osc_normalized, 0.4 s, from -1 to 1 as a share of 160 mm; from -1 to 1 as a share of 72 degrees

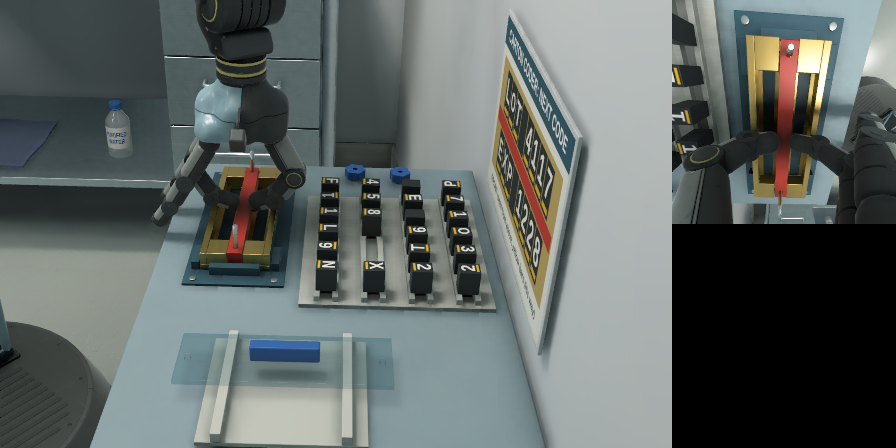R 616 206 29, -2 -1 -100, -78 -63 2, 10, tips 0 -18 158, 30 103 173, 0 16 161, -30 103 173. Base. Camera 1296 -446 572, -54 66 -52, 77 64 2

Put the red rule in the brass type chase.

[0.001, 0.002, 0.095, 0.000, 0.000, 0.000, 0.82, 0.000, -0.033, 0.011, 0.000, -0.018, 0.006, 0.000, 0.044, 0.014, 0.000, -0.018, 0.006, 0.000, 0.000, 0.000]
